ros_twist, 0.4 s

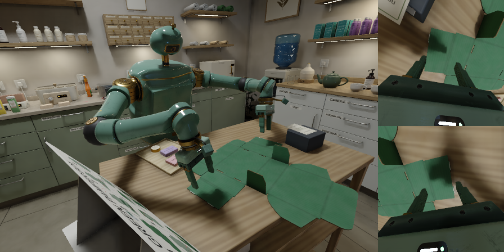R 606 -257 74, 17 18 -97, 2 -98 -18, 70. L 596 221 76, 18 -18 -97, 2 -98 19, 70. Camera 922 -598 444, -68 63 -38, 70 72 -5

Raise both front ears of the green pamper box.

right_twist: {linear: {x: -0.137, y: 0.112, z: 0.030}, angular: {x: -0.18, y: 0.11, z: 0.03}}
right_gripper: {position: 0.070}
left_twist: {linear: {x: -0.133, y: -0.119, z: 0.031}, angular: {x: 0.18, y: 0.12, z: -0.02}}
left_gripper: {position: 0.070}
